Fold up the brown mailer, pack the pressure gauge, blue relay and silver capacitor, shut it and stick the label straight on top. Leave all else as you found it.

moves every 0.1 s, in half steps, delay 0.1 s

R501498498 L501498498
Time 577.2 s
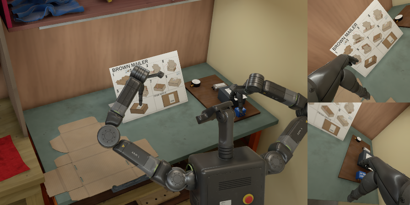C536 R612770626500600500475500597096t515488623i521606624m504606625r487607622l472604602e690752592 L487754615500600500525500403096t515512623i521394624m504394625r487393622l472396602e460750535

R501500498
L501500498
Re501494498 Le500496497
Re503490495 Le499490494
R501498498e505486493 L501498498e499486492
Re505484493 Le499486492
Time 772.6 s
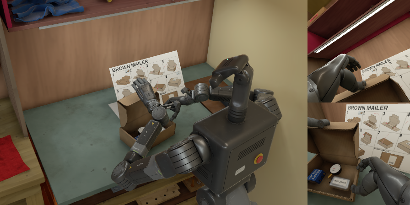C536 R525785618456582463442505581052t516514624i524580626m506580625r490541566l479539559e639753616 L491742616467548581536586463043t517482625i521424625m504424625r488423622l472421609e480774504

L494516508433500439500t498504500e488440572
L497522505430500436500e496436575
L500524500431502435500t497506500e494430569
Rt490499499 L507530493435502440500t497506500e486426551
L518534481441500452500e497448542
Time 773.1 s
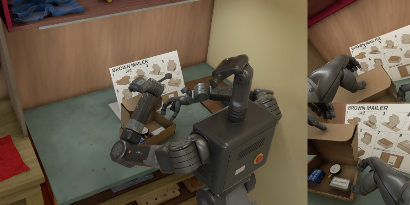C536 R525785619456582463442505581052t516513625i524580626m506580625r490541566l479539559e639753616 L492748616506592539566525429044t516483624i521424625m504424625r488423622l472421609e478760521

Rt490499499 L534538465458498476500e511488522
L554544447487500505500t498501500
L561550438515500535500t498499500
L563562434534498553500
L554568443540496557500t498498500
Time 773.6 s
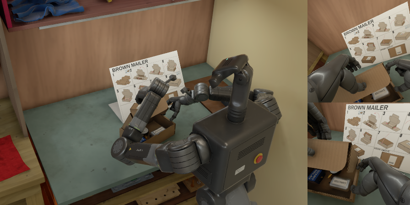C536 R525785619456582463442506581053t517513624i524580626m506580625r490541566l479539559e639753616 L503759604507597523568512427047t515487624i521424625m504424625r488423622l472421609e478758523

L541572458539496552500t498497500
L528570471534498546500t498496500e505542447
Rt489499499 L519566479529498539500t498495500e507534459
L515558486526498536500t498494500e510530465
L512554486528498529500t498494500e510528468
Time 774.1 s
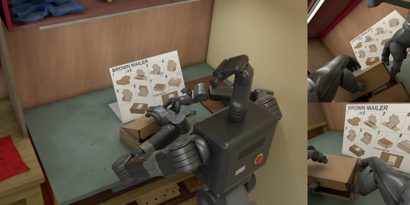C536 R525785618456582463442505581052t517514624i524580626m506580625r490541566l479539559e639753616 L511774596470582549556557440047t515486625i521424625m504424625r488423622l472421609e479771510

Rt489498500 L508542489523500523500t498493500
L505524493514502512500
hold
hold
Lt498497499
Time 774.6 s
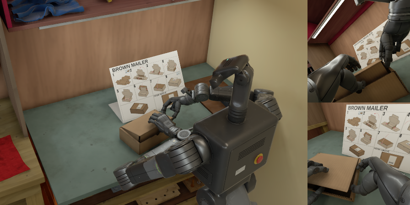C536 R525785619456582463442505581051t516514625i524580626m506580625r490541566l479539559e640753616 L512781594460571558549570448042t515482625i521424625m504424625r488423622l472421609e481775505

Rt489497499 L496500502498500499500t498499499i500498500m500498500r500498500l500499500
L494498501480500483500t498503499i500495500m500496500r500496500l500496500
L497496500456502462500t498504500i500496500m500496500
L498496499445502449500t498504500e503486531
L502498497447502451500t498504500
L506504495455502459500t501502500
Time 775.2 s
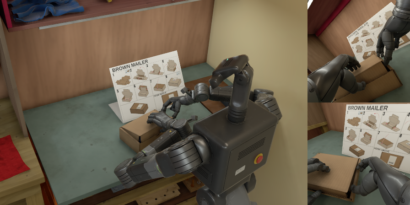C536 R525785619456582463442505581052t516513624i524580626m506580625r490541566l479539559e639753616 L513781594477590538561544434049t514485624i521420625m504420625r488420622l472417609e482774509

Rt489498499 L507516493464502468500
L507522493478502480500
L506524492489500488500m501504500
L506524492495500494500m501506500
Rt490499499 L503518495m501508500
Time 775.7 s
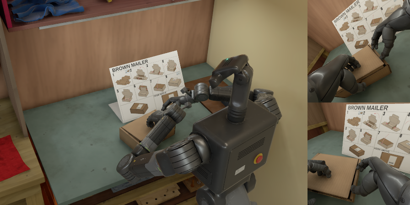C536 R525785619456582463442505581053t515512624i524580626m506580625r490541566l479539559e639753616 L515784592499599514567511426055t514487624i521420625m504414625r488419622l472417609e484773513

L497490493509502501500m500506500
R501514498 L496470488519502504500e482496480
R509490504t490500500 L495458482527502507500m499500500
R516464511 L495456482527502507500m500497500
R515460513t495500500 L498468486518502505500m500497500
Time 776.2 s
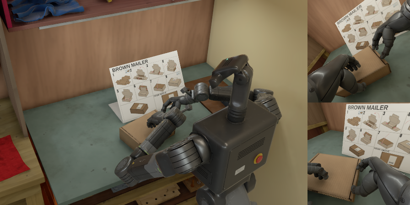C536 R525785619456582463442506581053t513512624i524580626m506580625r490541566l479539559e640753617 L515781590498597523566518427050t515487624i521420625m504423625r488419622l472417609e482774509

Rt506501501
R501492498t508501501
R498496499500500500500t507501500
hold
hold
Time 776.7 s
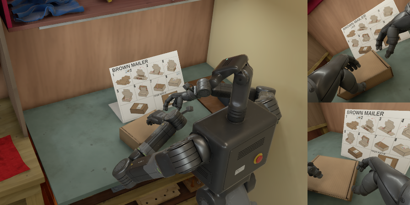C536 R527780621456582464442505581053t514513625i524580626m506580625r490541566l479539559e642750617 L514777589496595530564526428052t515487624i521420625m504420625r488419622l472417609e481774507

hold
hold
R501498496 L500498497
hold
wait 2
R505496503507498497500t500505500i500495500m500495500 L478496482502506501500
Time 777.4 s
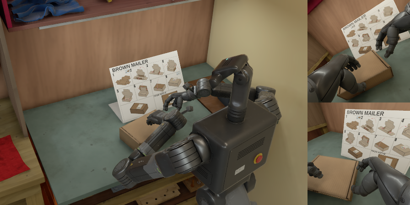C536 R527780620456582463442505581052t515513624i524580626m506580625r490541566l479539559e642750617 L514777589496595530564526428052t515487624i521420625m504420625r488419622l472417609e481774507

R511492508513494495500t500511500i500490500m500490500 L455496471502514504500
R512486514521490490500t500509499i500496499m500496499 L432494467504526508500
R508484513528486488500t500500501i500498500m500499500 L423492473506538509500e426452390
R503480517535484485500t500502500i500497500m500497500 L414488476506544512500e425434377
R500476517536482484500t501508499i500494500m500494499l500500499 L407486479506544512500e435424377
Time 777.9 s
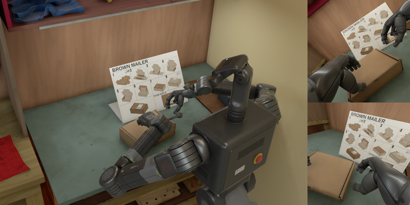C536 R530778624464590474436497577039t515520624i524574625m506574625r490541566l479539559e642747618 L501776583497594534547531417052t515487624i521420625m504420625r488419622l472417609e470769491

R495472518535482485500t502523494i499488498m500488497r500500497l500500498 L407486479508544510500e451420385
R495474518535484485500t500501500i500499500m500499500r500500501l500500501 L406486481508544510500e460416396
R494476515536484486500r500500501l500500501 L411484481508544510500
R494476515536484486500 L417484483508544510500
R495482511534484487500 L428486484508540510500
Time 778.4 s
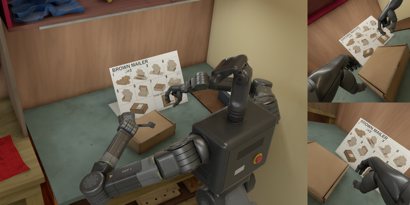C536 R529773630479598499424484564027t515527624i524569625m506569625r490540566l479539559e637743621 L478773579502592539510538408052t515487624i521420625m504420625r488419622l472417609e457749465

R496484509531486487500 L438488488508536510500
R498488506521490490500 L457492492505526506500
R500492503511494495500 L481494496503514502500
L498498499
hold
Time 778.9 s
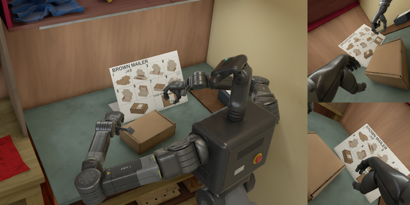C536 R529770632486598516418480553030t515524624i524569625m506570625r490540566l479539559e633740623 L467771577506591542488542410052t515487624i521420625m504420625r488419622l472417609e455738458

hold
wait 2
L506498499
R503500500
hold
hold
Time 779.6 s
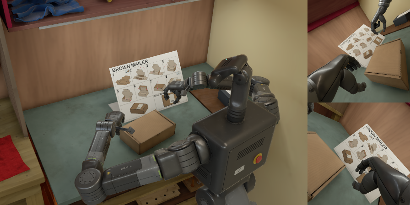C536 R529770632486598516418480553030t515524624i524569625m506570625r490540566l479539559e633740623 L467771577506591542487542410052t515487624i521420625m504420625r488419622l472417609e455738458

hold
B499501500
B493508500
R503496500 B484520500
L501496491502500501500 B476530500
B473533501
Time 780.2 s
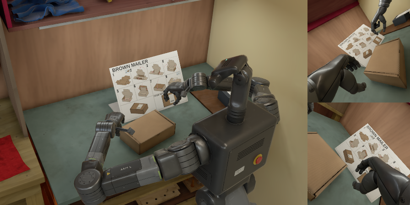C536 R528771629486598515418480553030t515524624i524569625m506570625r490540566l479539559e633740618 L467772575506591541487541410052t515487624i521420625m504420625r488419622l472417609e454738454

B477528501
B487516500
hold
hold
L504500515
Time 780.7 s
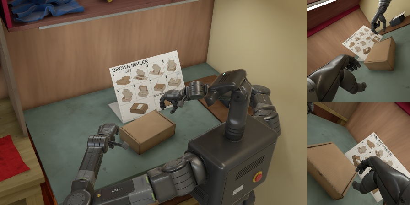C536 R524769611486598517418480553030t515524624i524569625m506570625r490540566l479539559e629740603 L463771556506590543487543411052t515487624i521420625m504420625r488419622l472417609e450738439

hold
hold
hold
hold
hold
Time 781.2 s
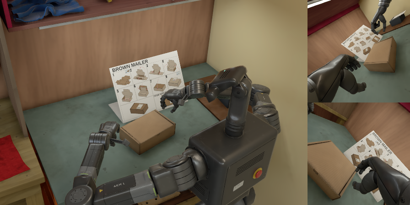C536 R524770613486598516418480553030t515524624i524569625m506570625r490540566l479539559e629740604 L463771558506591542487542410052t515487624i521420625m504420625r488419622l472417609e451738439

hold
hold
R507498500
R538496509504506505500
R574494520510512510500
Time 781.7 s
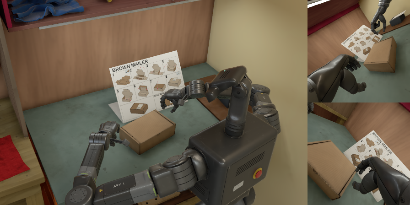C536 R525770614486598516418480553030t515524624i524569625m506570625r490540566l479539559e629740604 L463771559506591542487542410052t515487624i521420625m504420625r488419622l472417609e450738439

R600494528512516514500
R608494531512516514500
R612494535511516512500
R617494535512516511500
R625494538512516511500
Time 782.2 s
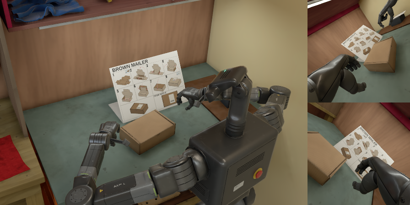C536 R547769621479594527427467560030t515524624i524569625m506570625r490540566l479539559e654736596 L463771559506591542487542410052t515487624i521420625m504420625r488419622l472417609e450738439

R631494540512516511500
R636492543511516512500
R640492544511516512500
R642494545512516511500e567402410
R640494544512516511500e555430411
